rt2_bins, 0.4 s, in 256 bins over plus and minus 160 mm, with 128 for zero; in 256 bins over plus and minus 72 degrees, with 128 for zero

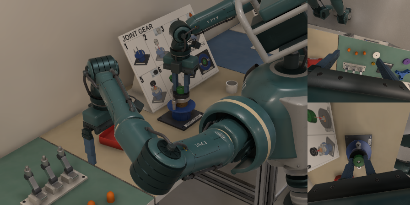R 485 -137 121, 0 0 -100, -98 -21 0, 29. L 292 395 252, 0 0 -100, 0 100 0, 110. Base. Camera -476 1090 964, 58 -65 -50, -76 -65 -4

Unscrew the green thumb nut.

0 128 128 128 128 128 215 255 128 128 128 128 128 128 0 128 128 128
